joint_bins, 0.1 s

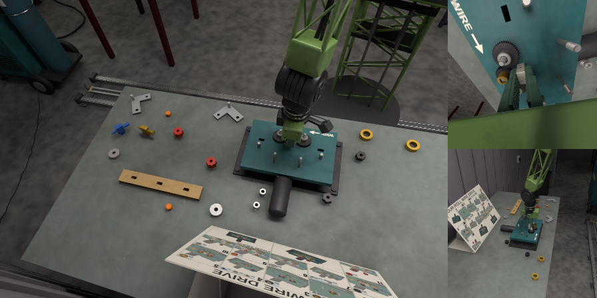R joints 3 53 109 0 18 -111, 822 -36 914, 0 0 -100, 95 32 0, 13. Torso joints 816. Base. Camera 1285 132 1648, -40 -37 -84, -56 82 -10

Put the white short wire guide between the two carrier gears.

128 128 128 128 128 128 68 128 128 128 128
